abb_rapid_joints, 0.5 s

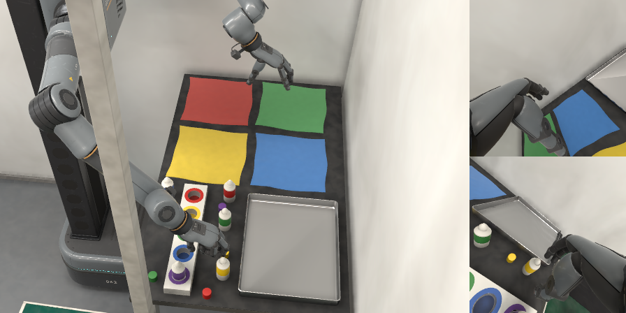R joints 18 94 -69 92 59 -1 38, 464 -568 150, 0 0 -100, 100 0 0, 58, tips 17 9 124, 27 84 125, 6 84 125, -13 41 67. L joints 79 29 -68 81 -132 77 -111, 602 -76 344, 0 0 -100, -100 0 0, 96, tips 17 13 122, 29 -106 123, 6 -107 125, -18 -107 121. Torso joints 842. Base. Camera 587 -1446 1492, -4 68 -74, 100 9 2
T_ROB_R: MoveAbsJ [18.3,94.4,-69.4,92.3,58.6,-1.2,37.7], vmax, fine, tool0;
T_ROB_R: g_MoveTo 58.1;
T_ROB_R: Set_thumb [16.7,9.2,123.8];
T_ROB_R: Set_index [26.9,83.7,124.5];
T_ROB_R: Set_middle [5.6,84.1,124.8];
T_ROB_R: Set_ring [-13.1,40.6,66.5];
T_ROB_L: MoveAbsJ [78.6,28.8,-67.5,80.5,-131.8,77.2,-111.0], vmax, fine, tool0;
T_ROB_L: g_MoveTo 96.0;
T_ROB_L: Set_thumb [16.8,12.6,122.0];
T_ROB_L: Set_index [29.1,-106.0,123.5];
T_ROB_L: Set_middle [5.6,-106.9,124.6];
T_ROB_L: Set_ring [-18.0,-107.0,121.0];
Set_torso [841.5];
Set_base [0.0,0.0,0.0];

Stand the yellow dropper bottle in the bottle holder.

T_ROB_R: MoveAbsJ [31.4,81.2,-81.5,78.5,66.2,-1.6,30.8], vmax, fine, tool0;
T_ROB_R: g_MoveTo 58.7;
T_ROB_R: Set_thumb [16.8,9.3,123.8];
T_ROB_R: Set_index [26.8,83.9,124.5];
T_ROB_R: Set_middle [5.6,84.7,124.7];
T_ROB_R: Set_ring [-13.2,40.6,66.6];
T_ROB_L: MoveAbsJ [78.6,28.9,-67.5,80.7,-131.8,77.3,-110.9], vmax, fine, tool0;
